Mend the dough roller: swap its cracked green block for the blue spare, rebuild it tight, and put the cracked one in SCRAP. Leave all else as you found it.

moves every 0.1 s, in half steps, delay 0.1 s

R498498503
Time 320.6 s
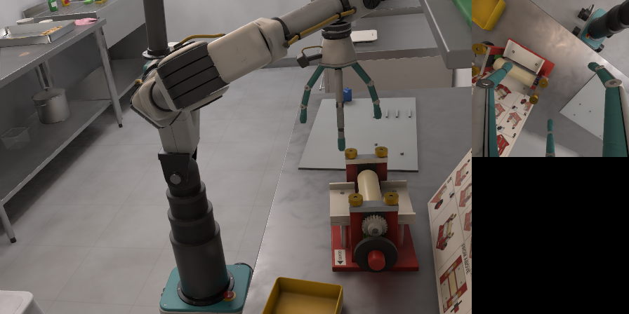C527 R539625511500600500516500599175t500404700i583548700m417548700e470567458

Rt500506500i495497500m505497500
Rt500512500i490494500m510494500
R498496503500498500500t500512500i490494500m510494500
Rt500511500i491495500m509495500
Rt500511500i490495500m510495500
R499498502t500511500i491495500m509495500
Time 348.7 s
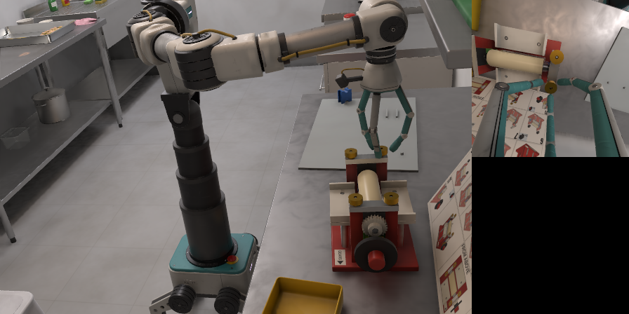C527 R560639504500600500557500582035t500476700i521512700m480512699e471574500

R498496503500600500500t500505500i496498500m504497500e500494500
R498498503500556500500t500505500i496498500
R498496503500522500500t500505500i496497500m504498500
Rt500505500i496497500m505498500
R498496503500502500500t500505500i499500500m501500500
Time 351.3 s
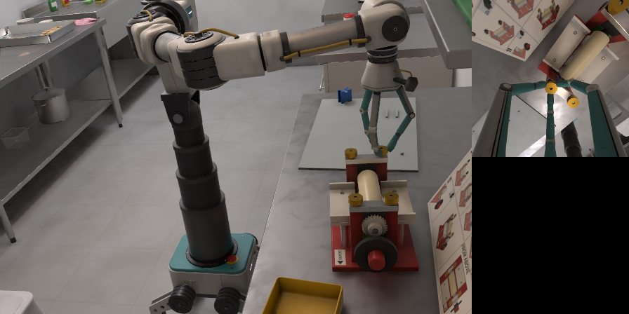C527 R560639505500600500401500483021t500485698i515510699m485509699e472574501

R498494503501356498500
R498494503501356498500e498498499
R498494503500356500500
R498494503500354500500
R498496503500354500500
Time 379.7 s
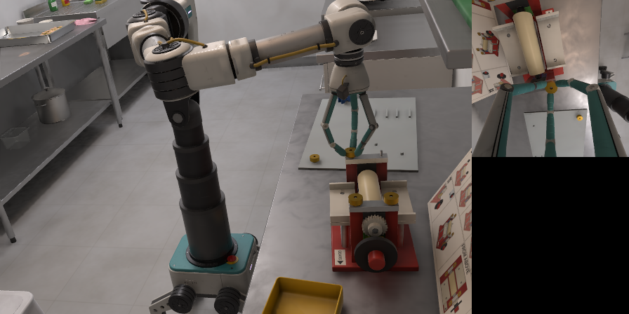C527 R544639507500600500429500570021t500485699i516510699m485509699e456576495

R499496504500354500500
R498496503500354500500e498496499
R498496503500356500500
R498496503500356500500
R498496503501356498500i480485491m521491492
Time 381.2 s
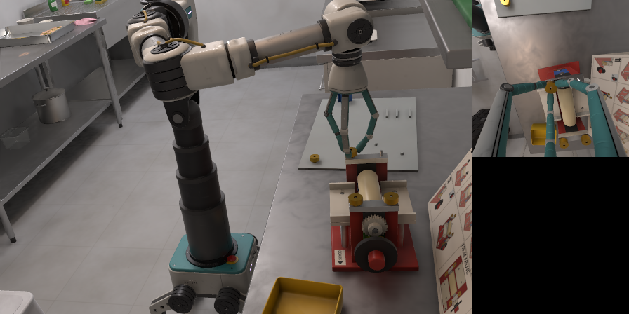C527 R543639507500600500578500437021t500485699i516509699m485509699e456576495

R501496503500422500500t500500499i499500500m499500500
R499496504500486500500t500499500i500501500m499500500
R499496504500554500500t500499500i501501500m499501500
R499496504500606500500t500499500i502501500m499502500e500498500
R499498504500634500500t500498500i502501500m498502500
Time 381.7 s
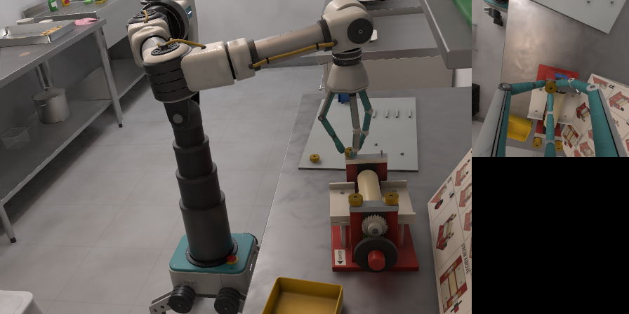C527 R543638507500600500586500449026t500482699i517510699m483510699e456576495

R499498504500642500500t500494500i504502500m496502500
R499498504500644500500i502501500m498501500
R499498504500644500500t500497500m499501500
R499498504498644499500e498496499
R501498503498644499500m499500500
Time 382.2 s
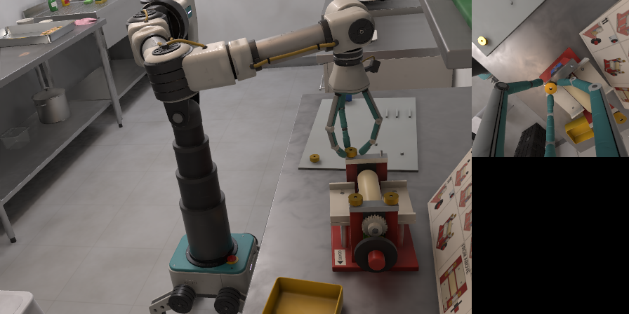C527 R544639508500600500501500400035t500476699i520512699m480512699e456576495

R499496502498644499500
R499496502500644500500
R499496502500644500500
R499498502500644500500
R499498502498644499500
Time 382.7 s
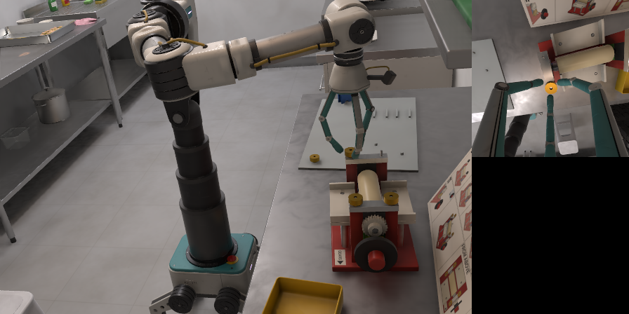C527 R544639507500600500414500449035t500476699i520512699m479512699e457576495

R499498502498646499500e498496499
R499496502500646500500
R499496502500644500500
R497496501500644500500
R497498501500644500500
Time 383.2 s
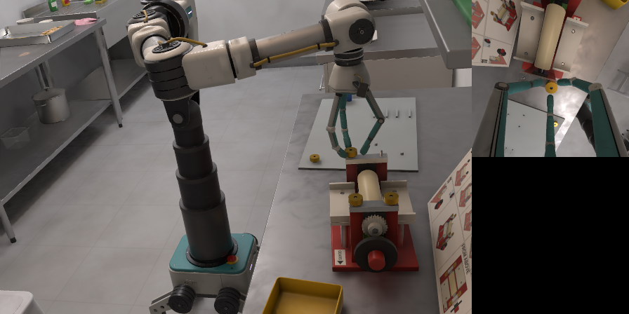C527 R544639507500600500413500549035t500476699i520512699m479512699e456575495

R496498502500644500500
R496498502500644500500
R496498502499644502500e500498500
R496496502499644502500
R498496503500644500500
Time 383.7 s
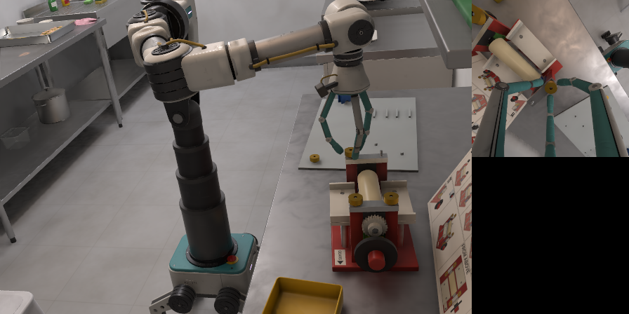C527 R544639507500600500498500600035t500476699i520512699m479512699e456576495

R497498505498644499500
R497498505498646499500
R497498505500622500500t500505500i496497500m504498500
R498496503500578500500
R499498502500538500500t500505500i496497500
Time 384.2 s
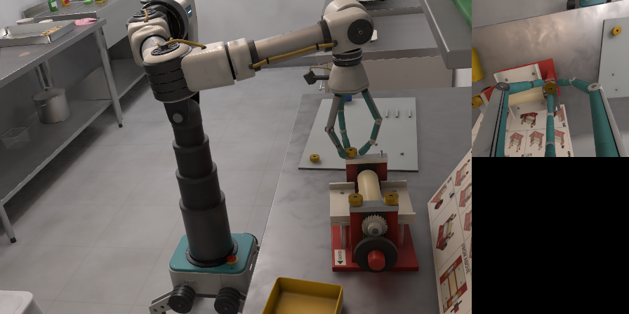C527 R544639507500600500585500553028t500480699i517510699m482510699e456576495

R499496502t500505500i496498500m504498500e498494499
Rt500505500i499500500
Rt500501500i498499499m501499500
Rt500506497i489494496m508495497
Rt500511495i483490493m514491494
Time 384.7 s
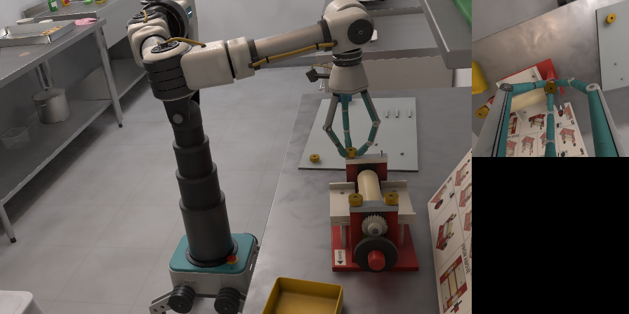C527 R544639507500600500588500548024t500483699i516509699m484510699e456575495

R498498503500492500500t500511496i484491494
R498496503500454500500
R499496502500410500500t500511497m513492495
R499496502500374500500i485490495m514492495
R499496502500360500500m515492495
R501496503500356500500
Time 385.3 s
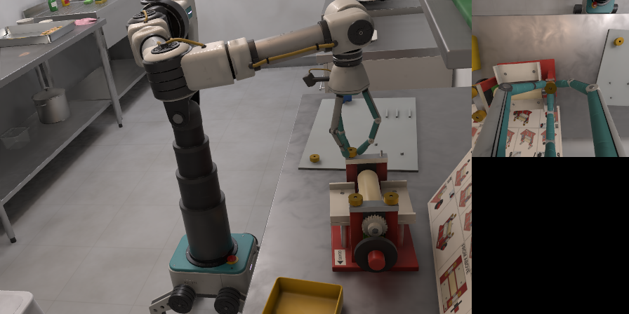C527 R544639507500600500553500585022t500484699i515510699m484509699e456576495

R501496503500356500500i486489494e500498500
R501496503500356500500
R501496503500356500500i485488494
R501496503500356500500t500512496m515492494
R502496504500356500500i484488493m516491494
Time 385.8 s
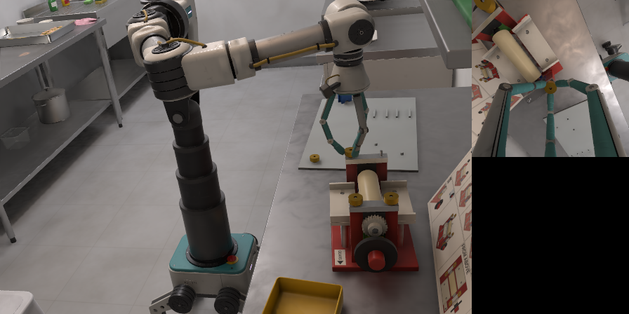C527 R544639507500600500454500589022t500484699i515509699m485509699e456576495

R502496504500356500500t500514495i482487492m518490493
R501496506501356498500t500515495i480486491m519489492e498496499
R499496504501354498500i480485491m519488492
R499496504501354498500
R499496504500354500500
